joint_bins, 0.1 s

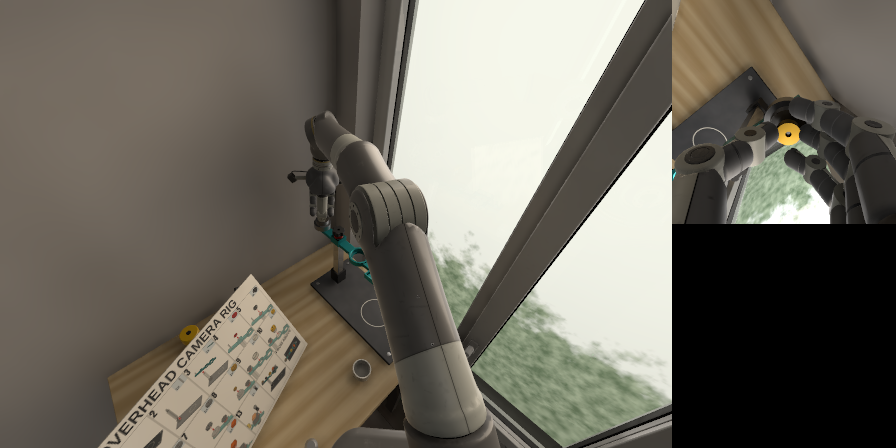R joints -20 48 0 51 -27 96 -15, 725 255 272, 0 5 -100, 100 10 0, 20, tips 0 -18 175, 30 13 176, 0 25 179, -30 12 176. Torso joints 733. Base. Camera 24 162 831, 76 5 -65, 7 -100 0

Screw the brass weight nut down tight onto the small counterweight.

125 125 122 134 136 120 166 8 128 128 128 128 128 128 128 128 128 128 128 128 128 128 128 128
